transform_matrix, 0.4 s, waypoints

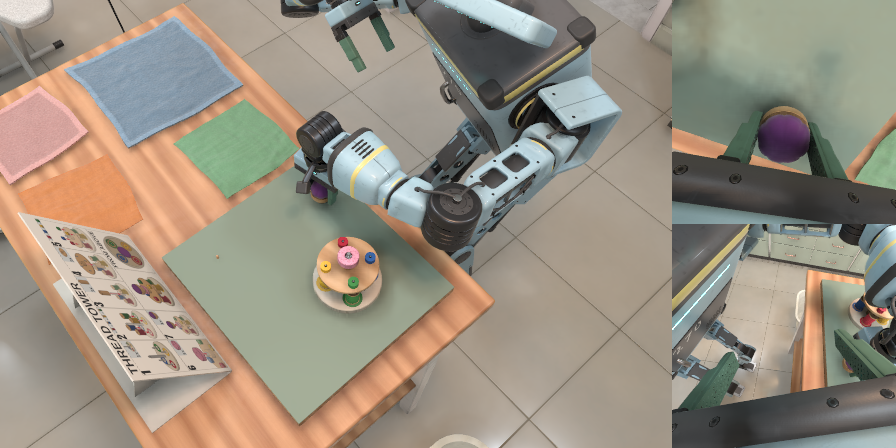R 326 -61 275, -21 74 -64, 83 48 28, 110. L 512 68 45, 0 0 -100, 46 -89 0, 49. Base. Camera 816 772 1202, -22 -46 -86, -90 43 0
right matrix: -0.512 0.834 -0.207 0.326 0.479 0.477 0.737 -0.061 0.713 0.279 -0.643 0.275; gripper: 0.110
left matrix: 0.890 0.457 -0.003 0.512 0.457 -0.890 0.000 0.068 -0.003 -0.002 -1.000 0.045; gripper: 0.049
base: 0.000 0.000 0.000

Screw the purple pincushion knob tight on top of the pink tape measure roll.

left matrix: 0.836 0.548 -0.004 0.514 0.548 -0.836 0.001 0.083 -0.003 -0.003 -1.000 0.071; gripper: 0.040
